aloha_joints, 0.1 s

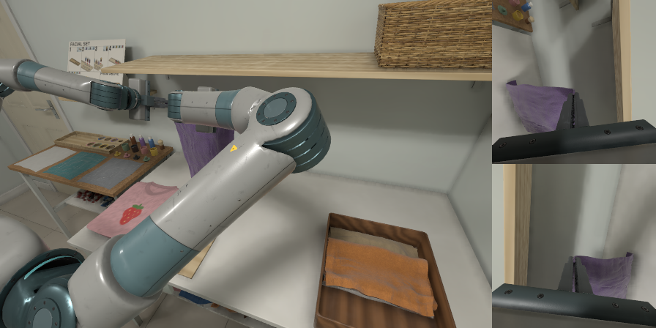R joints 136 44 -116 121 53 -67 0, 706 -223 1242, 91 -2 -40, -40 1 -91, 6. L joints 134 19 -110 111 59 -73 10, 706 26 1261, 92 -2 -40, 40 -1 92, 3. Torso joints 642. Base. Camera 2 -575 1533, 77 33 -54, 35 -93 -7
[2.337, 0.338, -1.919, 1.940, 1.024, -1.269, 0.167, 0.02, 2.371, 0.762, -2.031, 2.116, 0.931, -1.172, -0.004, 0.04, 0.642, 0.000, 0.000, 0.000]

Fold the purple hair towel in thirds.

[2.386, 0.348, -1.910, 1.972, 0.925, -1.305, 0.212, 0.00, 2.413, 0.775, -2.008, 2.155, 0.827, -1.209, 0.043, 0.04, 0.642, 0.000, 0.000, 0.000]
